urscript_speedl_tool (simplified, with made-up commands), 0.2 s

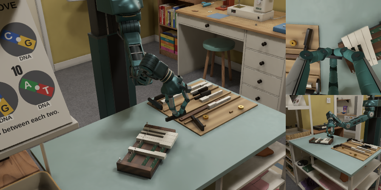R 101 712 1170, 16 98 -8, -98 15 -16, 10, tips 0 -12 151, 9 5 151, -15 9 153. Base. Camera 836, -3 47 88, 100 6 0

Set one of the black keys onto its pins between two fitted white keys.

speedl(in_tool([0.016, 0.187, -0.006, -0.16, -0.19, 1.48]), a=5)
rq_move(255)
set_thumb([0.000, 0.000, 0.000])
set_index([0.000, 0.000, 0.000])
set_middle([0.000, 0.000, 0.000])
set_base([0.000, 0.000, 0.00])
